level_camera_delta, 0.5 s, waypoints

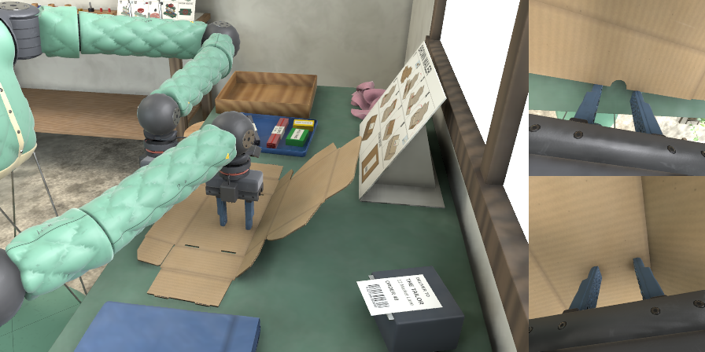R -66 635 893, 0 100 0, 97 0 -25, 46. L -234 632 959, -4 99 -13, -22 -13 -97, 41. Base. Camera 650, 0 51 86, 100 1 0

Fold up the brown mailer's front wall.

R499512500500500500501 L538457488511502486499
